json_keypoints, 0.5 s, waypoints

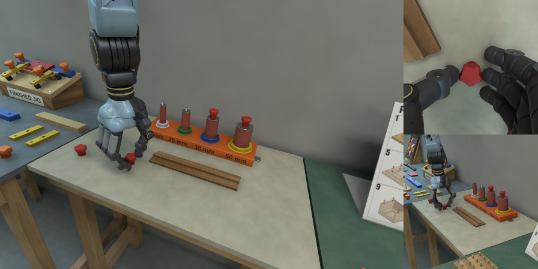R 500 -163 31, 4 -4 -100, -79 62 -5, 28, tips 0 -27 176, 30 25 178, 0 25 179, -30 25 178. Camera 49 -370 384, 87 2 -49, 9 -99 12
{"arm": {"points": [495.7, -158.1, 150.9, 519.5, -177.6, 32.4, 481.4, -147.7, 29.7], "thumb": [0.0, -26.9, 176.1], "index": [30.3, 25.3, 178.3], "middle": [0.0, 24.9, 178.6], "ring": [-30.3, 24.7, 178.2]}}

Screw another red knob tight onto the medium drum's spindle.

{"arm": {"points": [495.6, -157.4, 151.4, 512.6, -171.5, 32.4, 488.2, -152.3, 30.8], "thumb": [0.0, -18.2, 173.9], "index": [30.3, 20.4, 177.3], "middle": [0.0, 18.7, 177.1], "ring": [-30.3, 20.0, 177.1]}}
